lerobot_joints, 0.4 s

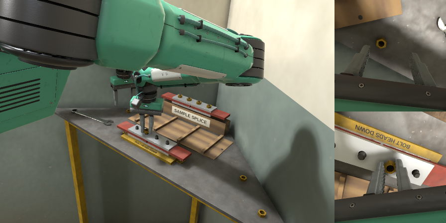R joints 73 12 -107 88 -106 70 -129, 522 28 914, -1 0 -100, -51 86 0, 18. L joints 63 40 -86 79 -108 74 -71, 641 275 908, 0 0 -100, -93 38 0, 68. Torso joints 813. Base. Camera -83 -532 1403, 71 55 -45, 63 -78 4
{"right_j1.pos": 73.5, "right_j2.pos": 11.6, "right_j3.pos": -106.6, "right_j4.pos": 87.7, "right_j5.pos": -106.3, "right_j6.pos": 70.4, "right_j7.pos": -129.5, "right_grip.pos": 17, "left_j1.pos": 63.1, "left_j2.pos": 39.6, "left_j3.pos": -85.6, "left_j4.pos": 78.5, "left_j5.pos": -108.3, "left_j6.pos": 73.6, "left_j7.pos": -71.4, "left_grip.pos": 61, "t1.pos": 813.4, "forward.pos": 0.0, "left.pos": 0.0, "turn_left.pos": 0.0}

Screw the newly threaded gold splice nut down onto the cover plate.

{"right_j1.pos": 71.0, "right_j2.pos": 12.2, "right_j3.pos": -103.1, "right_j4.pos": 87.7, "right_j5.pos": -108.8, "right_j6.pos": 73.2, "right_j7.pos": -100.5, "right_grip.pos": 13, "left_j1.pos": 63.2, "left_j2.pos": 39.6, "left_j3.pos": -85.6, "left_j4.pos": 78.5, "left_j5.pos": -108.3, "left_j6.pos": 73.6, "left_j7.pos": -71.4, "left_grip.pos": 61, "t1.pos": 813.1, "forward.pos": 0.0, "left.pos": -0.1, "turn_left.pos": 0.0}
